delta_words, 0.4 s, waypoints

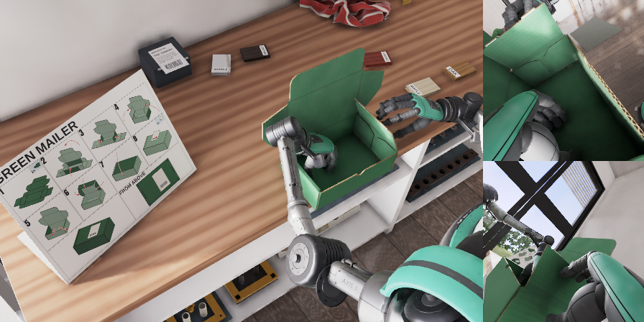R 367 974 878, -84 52 -18, -50 -86 -11, 65, tips 15 11 126, 20 87 129, 4 94 126, -12 93 121, -28 93 108. L 193 1057 805, 6 100 -8, -82 0 -58, 43, tips 15 -16 124, 21 -75 125, 4 -73 125, -12 -75 122, -28 -77 109. Base. Camera 1924, -1 78 62, 100 1 0

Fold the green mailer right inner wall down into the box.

R left 22 down 17 near 8 tipaway 6 ccw 16 tipright 16 close 1t500501500i501505498m500499500r500500500l499501499 L left 1 down 12 near 2 tipnear 2 open 3t500497500i500501500m499486504r500500500l500500500
